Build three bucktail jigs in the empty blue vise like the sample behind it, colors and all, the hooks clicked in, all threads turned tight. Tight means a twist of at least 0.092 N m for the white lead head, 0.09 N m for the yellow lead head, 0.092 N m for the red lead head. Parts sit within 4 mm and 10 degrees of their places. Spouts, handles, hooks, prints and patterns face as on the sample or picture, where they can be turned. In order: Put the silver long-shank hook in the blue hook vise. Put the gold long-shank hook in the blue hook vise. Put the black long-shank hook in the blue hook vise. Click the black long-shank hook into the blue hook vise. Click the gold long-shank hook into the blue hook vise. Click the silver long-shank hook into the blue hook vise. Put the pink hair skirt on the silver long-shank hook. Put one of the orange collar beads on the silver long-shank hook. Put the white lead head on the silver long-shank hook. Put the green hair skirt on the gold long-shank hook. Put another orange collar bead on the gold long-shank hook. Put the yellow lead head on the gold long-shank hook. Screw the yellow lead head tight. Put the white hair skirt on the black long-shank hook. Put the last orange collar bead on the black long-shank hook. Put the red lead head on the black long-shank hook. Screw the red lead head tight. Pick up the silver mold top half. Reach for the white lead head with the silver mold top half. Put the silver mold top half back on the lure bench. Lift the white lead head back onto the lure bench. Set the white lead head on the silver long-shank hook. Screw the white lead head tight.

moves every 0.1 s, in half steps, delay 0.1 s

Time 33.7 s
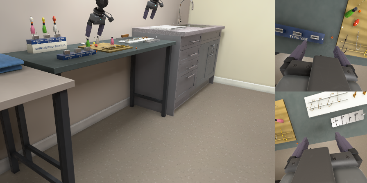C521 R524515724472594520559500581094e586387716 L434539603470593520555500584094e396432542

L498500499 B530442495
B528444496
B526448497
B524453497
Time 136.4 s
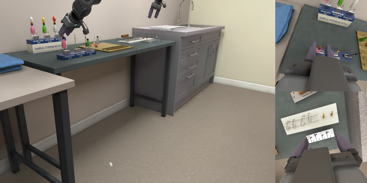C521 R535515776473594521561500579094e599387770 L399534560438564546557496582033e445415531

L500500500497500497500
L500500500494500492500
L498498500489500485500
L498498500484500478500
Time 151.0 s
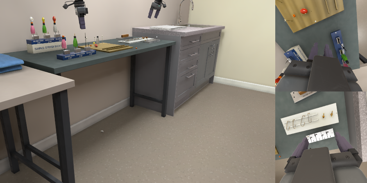C521 R535515776473594521561500579094e599387770 L413531620508599508537505407024e423426551

L508526602496526507500
L506532600496528507500
L504538599497528505500
L506546592497528505500
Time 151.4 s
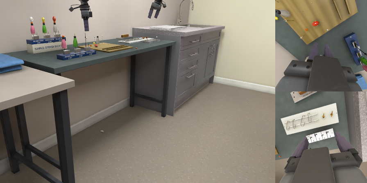C521 R535515776473594521561500579094e599387770 L414537643504600504516503401024e422442571

L507552579497526505500
L504548554497520505500
L501542531497514503500
L499534514500510502500
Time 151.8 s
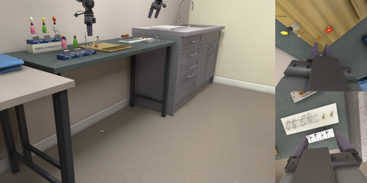C521 R535515776473594521561500579094e599387770 L415547660501600501497501400024e422449590

L498524508500506502500
L500512502
hold
hold
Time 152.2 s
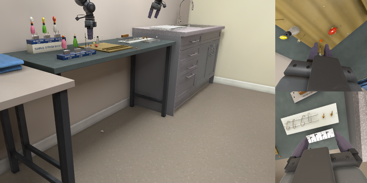C521 R535515776473594521561500579094e599387770 L415553663500600499492499400024e423451594

hold
hold
L500510500
L500522500
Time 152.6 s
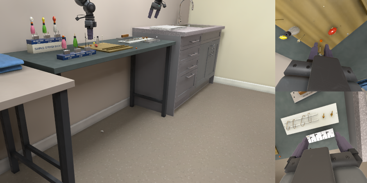C521 R535515776473594521561500579094e599387770 L415553662500600500492500400024e423451594

L502532500
L502540500
L500538498
L500530498502502500500
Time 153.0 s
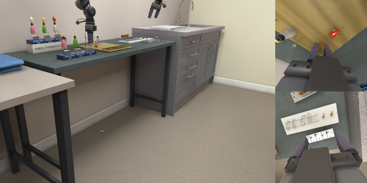C521 R535515776473594521561500579094e599387770 L416561662500600499492499400024e424452597

L500522500
L500518500
hold
L500502500
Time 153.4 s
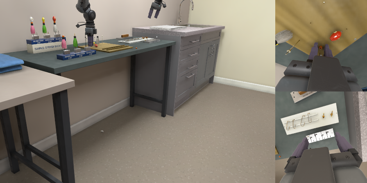C521 R535515776473594521561500579094e599387770 L415565662500600500491500400024e426453599

hold
L502500500500500498486
hold
hold
hold
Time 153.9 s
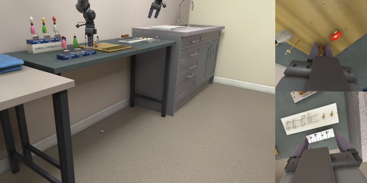C521 R535515776473594521561500579094e599387770 L416565662501600500491500400024e426453599

hold
hold
L500500500500498500497
hold
